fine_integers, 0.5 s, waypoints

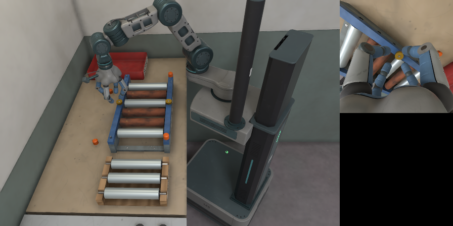R 444 365 153, 0 1 -100, 47 -88 0, 44, tips 0 -31 157, 32 0 158, 0 31 157, -31 0 158. Base. Camera -334 914 933, 45 -54 -71, -80 -60 -5
44418,36545,15254,-30423,-7619,-43,4395,0,-3148,15729,3156,0,15772,0,3147,15719,-3127,0,15762,0,0,0

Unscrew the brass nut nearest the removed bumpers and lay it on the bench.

44629,34264,10489,-30873,-5895,44,4380,0,-3103,15806,3168,0,15767,0,3116,15802,-3176,0,15799,31,0,3
